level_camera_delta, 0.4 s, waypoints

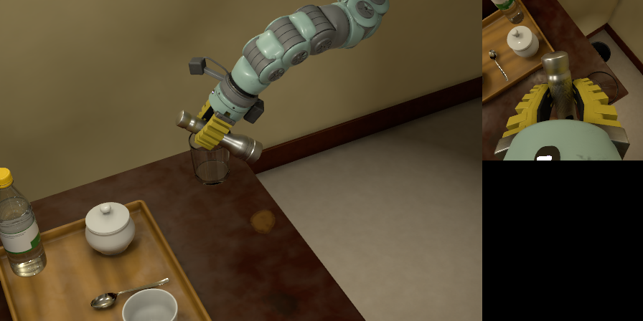R -110 877 1146, -61 79 0, 0 0 100, 26. Camera 1046, -3 64 77, 100 5 0

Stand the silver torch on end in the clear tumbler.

R496461551501501552474
